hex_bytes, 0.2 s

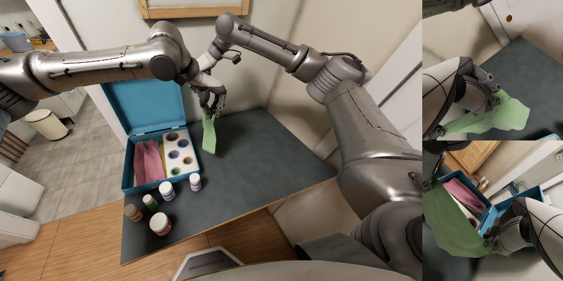R -51 285 560, -8 98 20, -94 0 -34, 0, tips 17 42 134, 26 53 135, 7 51 136, -11 51 132. L 5 286 399, 0 100 -1, -94 0 -34, 0, tips 18 -45 133, 30 -54 135, 7 -55 135, -11 -52 131. Base. Head -12 46. Camera 560, 0 72 69, 100 0 0

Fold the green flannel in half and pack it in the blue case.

7FC804801800800800FFF8008008008008008008008008008008008008008008008047F5801FFF800800800800800800800800800800800800800800800800800
